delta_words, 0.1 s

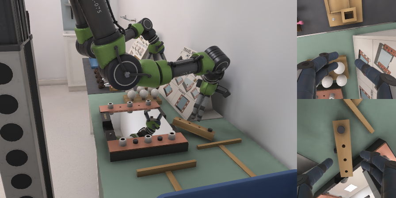R 210 410 882, -23 97 -5, -40 -14 -91, 55, tips 0 -37 145, 12 36 146, -12 36 146. L 48 353 1360, 0 100 0, 100 0 4, 33, tips 0 25 145, 12 -24 147, -12 -24 146. Base. Camera 505, 1 37 93, 100 -3 0

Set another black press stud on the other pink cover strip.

R down 9 away 7 tipaway 0 open 1t500500500i500500500m500500500 L right 0 close 1t500500500i500499500m500500500 B500500500
